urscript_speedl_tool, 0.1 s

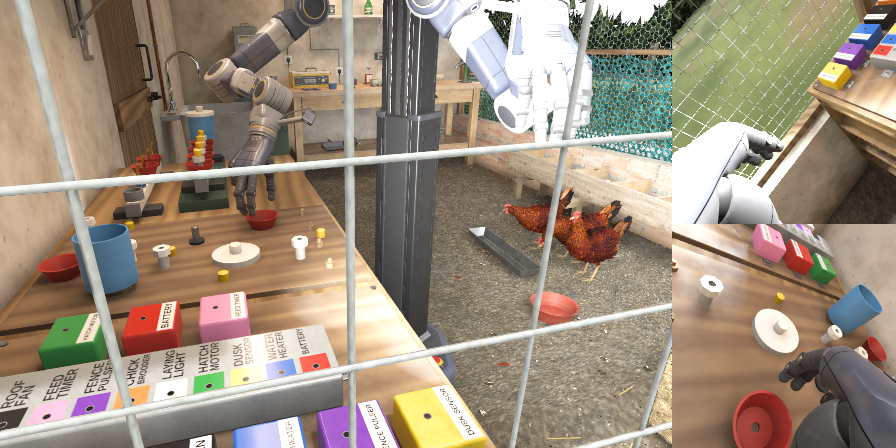R -170 304 887, 0 100 0, -37 0 -93, 81, tips 15 -2 124, 24 95 126, 6 95 125, -10 40 66, -21 39 59. L 276 111 623, 0 100 0, 11 0 99, 96, tips 15 12 123, 21 -106 124, 4 -106 125, -13 -107 122, -28 -104 102. Base. Camera 1221, -1 38 93, 100 2 0

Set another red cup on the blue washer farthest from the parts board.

speedl(in_tool([0.007, -0.001, 0.073, 0.00, 0.00, 0.00]), a=5) # right
rq_move(40) # right
set_thumb([0.000, 0.000, 0.000]) # right
set_index([0.000, 0.000, 0.000]) # right
set_middle([0.000, 0.000, 0.000]) # right
set_ring([0.000, 0.000, 0.000]) # right
set_little([0.000, 0.000, 0.000]) # right
speedl(in_tool([0.000, 0.000, 0.000, 0.00, 0.00, 0.00]), a=5) # left
rq_move(0) # left
set_thumb([0.000, 0.000, 0.000]) # left
set_index([0.000, 0.000, 0.000]) # left
set_middle([0.000, 0.000, 0.000]) # left
set_ring([0.000, 0.000, 0.000]) # left
set_little([0.000, 0.000, 0.000]) # left
set_base([0.000, 0.000, 0.00])
